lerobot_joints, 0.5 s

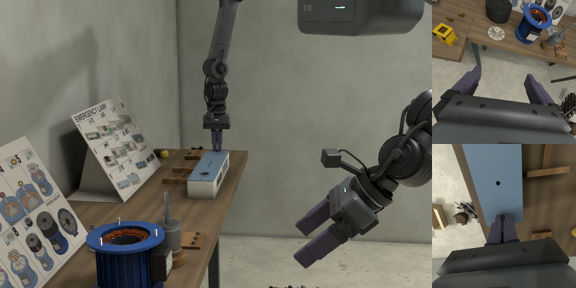R joints 29 94 -107 96 -12 -3 -148, 96 -604 896, 0 0 -100, 84 -54 0, 8. L joints -8 65 -9 85 -41 14 -135, 466 464 1012, 54 -48 -69, -58 -81 11, 94. Torso joints 629. Base. Camera 974 1170 1383, -43 -87 -23, -90 45 -2
{"right_j1.pos": 29.4, "right_j2.pos": 93.8, "right_j3.pos": -107.1, "right_j4.pos": 95.9, "right_j5.pos": -12.5, "right_j6.pos": -2.7, "right_j7.pos": -148.0, "right_grip.pos": 8, "left_j1.pos": -8.5, "left_j2.pos": 65.2, "left_j3.pos": -8.9, "left_j4.pos": 85.0, "left_j5.pos": -41.4, "left_j6.pos": 14.3, "left_j7.pos": -134.5, "left_grip.pos": 100, "t1.pos": 629.2, "forward.pos": 0.0, "left.pos": 0.0, "turn_left.pos": 0.0}

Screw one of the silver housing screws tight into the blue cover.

{"right_j1.pos": 29.2, "right_j2.pos": 93.7, "right_j3.pos": -106.7, "right_j4.pos": 95.8, "right_j5.pos": -12.7, "right_j6.pos": -2.5, "right_j7.pos": -110.1, "right_grip.pos": 0, "left_j1.pos": -8.5, "left_j2.pos": 65.2, "left_j3.pos": -8.9, "left_j4.pos": 85.0, "left_j5.pos": -41.4, "left_j6.pos": 14.3, "left_j7.pos": -134.5, "left_grip.pos": 100, "t1.pos": 629.1, "forward.pos": 0.0, "left.pos": 0.0, "turn_left.pos": 0.0}
